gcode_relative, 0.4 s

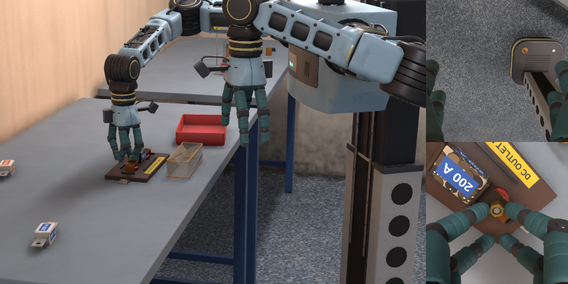R 522 -144 903, 0 0 -100, -29 96 0, 14, tips 19 -15 130, 19 15 131, -19 10 129, -19 -10 129. L 362 360 1106, 0 0 -100, 0 -100 0, 112, tips 19 66 131, 19 -66 131, -19 -66 131, -19 66 131. Base. Camera 710 1544 1466, -23 -93 -30, -97 24 0

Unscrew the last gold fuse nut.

T1 G91 G1 X-0.1 Y-0.6 Z-0.4 A0.1 B0.1 C-2.6 S14.8
T1 M100 (middle) 0.0 0.8 0.9
T1 M100 (ring) 0.0 -2.1 0.8
